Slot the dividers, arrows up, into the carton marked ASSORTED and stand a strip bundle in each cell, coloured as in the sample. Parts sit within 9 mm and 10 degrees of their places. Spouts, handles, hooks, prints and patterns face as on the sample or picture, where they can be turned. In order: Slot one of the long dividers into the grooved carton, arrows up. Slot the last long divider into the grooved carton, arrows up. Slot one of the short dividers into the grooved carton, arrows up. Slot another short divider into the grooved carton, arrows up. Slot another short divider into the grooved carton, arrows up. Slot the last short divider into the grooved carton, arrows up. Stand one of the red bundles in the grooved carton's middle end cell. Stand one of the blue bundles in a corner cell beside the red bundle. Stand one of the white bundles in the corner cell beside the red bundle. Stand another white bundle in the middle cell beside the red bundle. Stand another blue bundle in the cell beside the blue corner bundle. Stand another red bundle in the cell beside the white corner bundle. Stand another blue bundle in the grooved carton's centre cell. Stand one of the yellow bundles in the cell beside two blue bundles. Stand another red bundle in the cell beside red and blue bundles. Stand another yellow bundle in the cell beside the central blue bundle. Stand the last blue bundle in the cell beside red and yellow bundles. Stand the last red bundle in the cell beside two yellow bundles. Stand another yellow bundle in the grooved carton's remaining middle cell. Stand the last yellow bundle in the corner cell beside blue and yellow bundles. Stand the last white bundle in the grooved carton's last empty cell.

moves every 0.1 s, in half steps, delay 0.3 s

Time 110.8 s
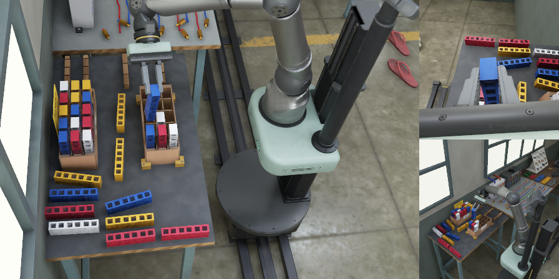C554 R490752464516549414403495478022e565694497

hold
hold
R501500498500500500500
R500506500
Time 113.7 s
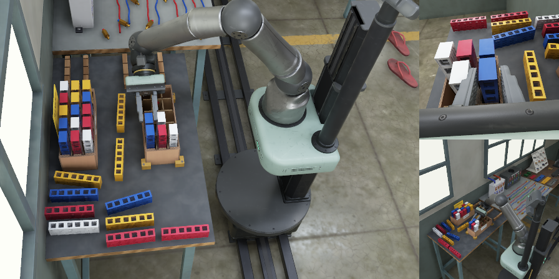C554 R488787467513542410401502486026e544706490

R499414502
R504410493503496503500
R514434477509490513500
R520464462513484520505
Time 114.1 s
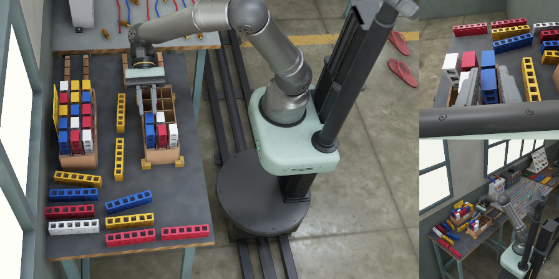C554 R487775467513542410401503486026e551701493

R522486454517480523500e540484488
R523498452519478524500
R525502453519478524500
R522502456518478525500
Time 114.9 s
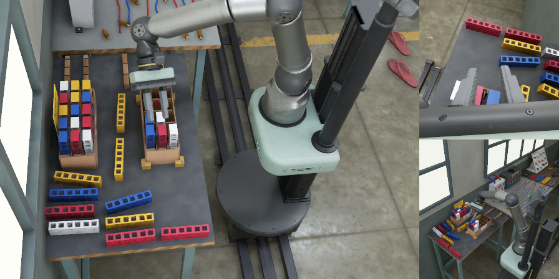C554 R496766450519567428412479457031e570693492

R522522454518478525500
R520524456518478525500
R520522456519478524500
R520522454519478524500
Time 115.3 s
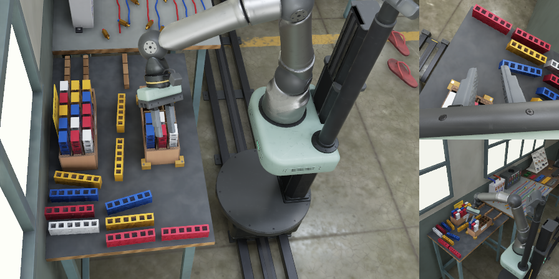C554 R501770439516580442426471440031e575692491

R520524454519480524500
R520522456518480525500
R520522456518478525500
R518522455519478524500
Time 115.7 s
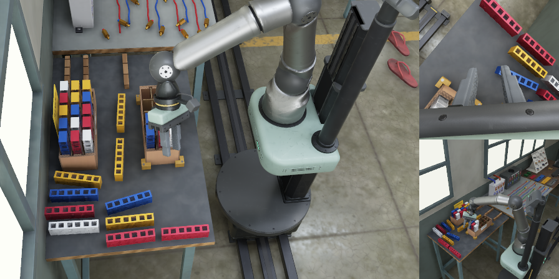C554 R506775429509589456443468424031e579692489

R518522453519478524500e519508468
R518524453518478525500
R520522454518480525500
R518522455519480524500
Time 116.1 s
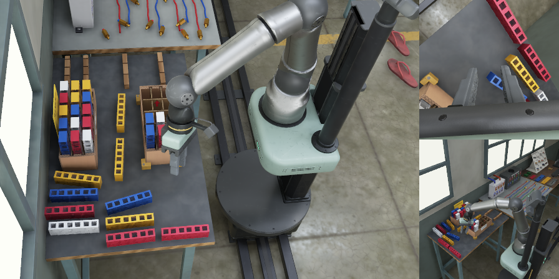C554 R510780419498595470463471412031e583693483

R518526455519478524500
R516530455519478524500
R516532455516480525500
R516538455516480525500
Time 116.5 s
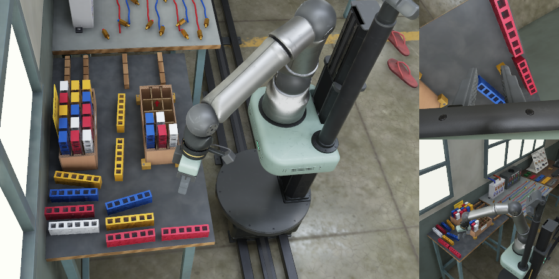C554 R514785409483597482483479404031e587695476

R518544455519478524500
R517548457517480521500
R514548462514484518500
R509538473510488515500
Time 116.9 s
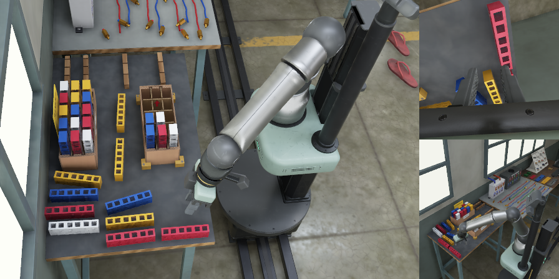C554 R518793399467594491503492400031e593700465

R505518487
hold
hold
hold
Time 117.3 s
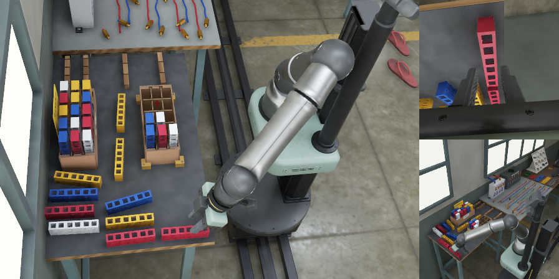C554 R521801393458591495512500401031e597706456

R522506504
R544516505
R540528504e528504495
R522542502
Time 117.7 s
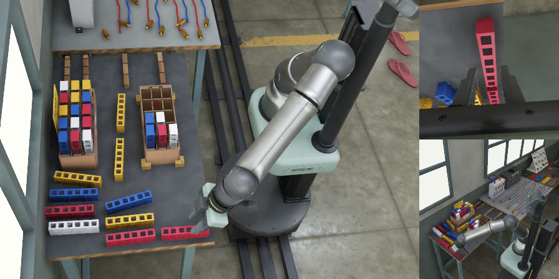C554 R522802393458591495512500401031e598705457

R510546501
R504540501
R499524502
hold
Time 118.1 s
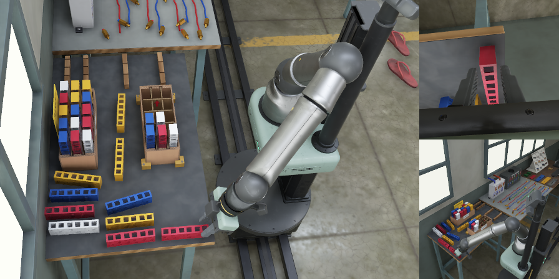C554 R528810394458591495512500401031e602707454

hold
R500500500500500500488
hold
hold
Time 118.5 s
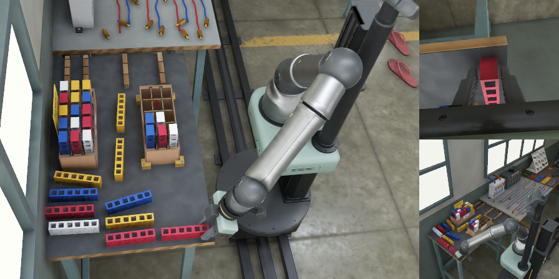C554 R528813394458591495512500401031e602708453

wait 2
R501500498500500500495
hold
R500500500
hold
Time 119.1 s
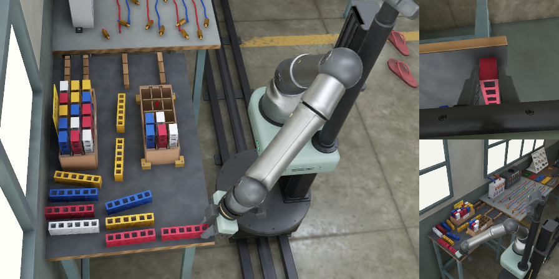C554 R528813394458591495512500401022e602708453

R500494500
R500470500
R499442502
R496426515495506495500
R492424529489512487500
